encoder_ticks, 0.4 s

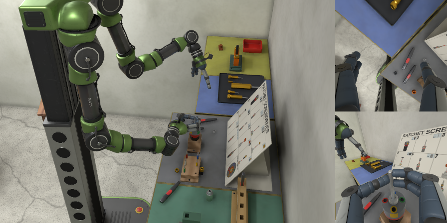R joints -23 -7 75 102 -60 -24, 481 92 1030, 76 64 -2, 64 -76 1, 2, tips 0 -10 128, 12 9 130, -12 9 130. L joints 32 8 98 43 -97 94, 511 399 1045, 14 4 -99, 50 -86 4, 126, tips 0 75 145, 12 -74 147, -12 -74 147. Torso joints 832. Base. Camera 424 -1361 2223, -4 78 -62, 100 4 -2
1791,1970,2904,3209,1370,1774,2,0,-10,128,12,9,130,-12,9,130,2416,2139,3161,2534,944,3116,126,0,75,145,12,-74,147,-12,-74,147,832,0,0,2048

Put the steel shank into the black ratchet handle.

1791,1974,2893,3212,1369,1767,1,0,6,117,12,-5,122,-12,-4,121,2416,2139,3160,2534,944,3116,126,0,75,145,12,-74,147,-12,-74,147,832,0,0,2048
